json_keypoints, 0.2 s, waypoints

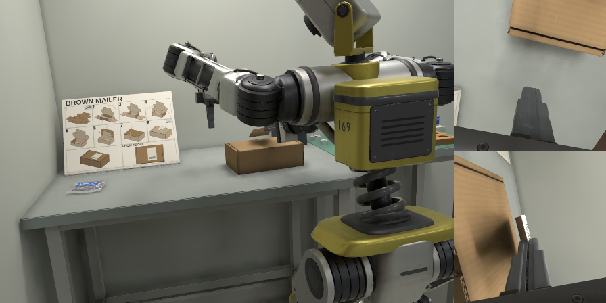R 503 43 144, 94 27 -20, 21 1 98, 0. L 572 224 162, 0 0 -100, -100 -1 0, 0. Base. Camera -759 492 386, 95 -23 -23, -25 -97 -7
{"right": {"points": [389.7, 9.8, 168.6, 500.4, 42.6, 134.4, 504.6, 42.7, 154.2]}, "left": {"points": [572.1, 223.7, 282.3, 562.2, 223.5, 162.3, 582.2, 223.8, 162.3]}, "base": [0.0, 0.0, 0.000]}

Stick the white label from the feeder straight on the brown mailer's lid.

{"right": {"points": [388.3, 11.7, 168.0, 499.2, 44.4, 134.1, 503.3, 44.5, 153.6]}, "left": {"points": [572.0, 223.4, 282.3, 562.2, 223.2, 162.3, 582.2, 223.5, 162.3]}}
